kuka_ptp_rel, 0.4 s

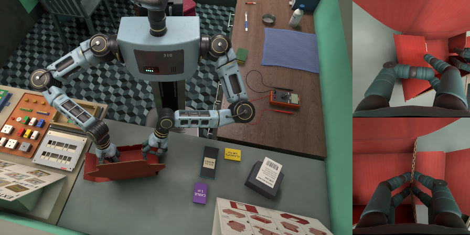R joints 65 65 -86 119 -124 67 -37, 458 -234 837, 31 4 -95, 13 -99 0, 0, tips 18 -5 130, 19 9 131, -19 8 130, -19 -6 130. L joints 59 26 -83 116 -143 75 1, 432 -39 874, 43 -31 -85, -3 -94 33, 0, tips 19 32 131, 19 21 84, -19 -30 131, -19 33 131. Torso joints 686. Base. Camera 748 105 1834, -47 -4 -88, -3 100 -3

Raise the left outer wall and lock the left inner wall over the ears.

R: PTP_REL {A1 -0.02, A2 0.03, A3 -0.02, A4 0.09, A5 -0.09, A6 0.00, A7 0.08}
L: PTP_REL {A1 -1.00, A2 1.15, A3 0.13, A4 0.45, A5 -0.69, A6 -3.29, A7 -0.35}
L: SET_middle({middle_x 0.0, middle_y -8.2, middle_z 1.7})
L: SET_ring({ring_x 0.0, ring_y -1.9, ring_z -0.6})
